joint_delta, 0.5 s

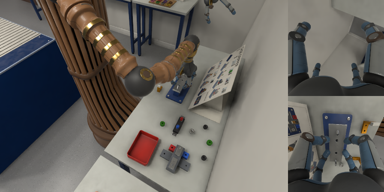R joints 24 63 -103 102 61 -85 -50, 548 39 80, 0 -1 -100, -69 73 -1, 59, tips 0 -40 177, 40 8 176, 7 38 176, -37 -6 176. L joints 86 76 -95 133 31 -94 95, 612 536 357, 52 49 -70, -40 -59 -70, 195, tips 0 110 179, 110 0 179, 0 -110 179, -110 0 179. Torso joints 506. Base. Camera 654 -721 845, -27 57 -78, 90 43 0

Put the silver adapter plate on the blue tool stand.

R501494498490502506491485t502521490i474474487m475475487r525523487 B500500500
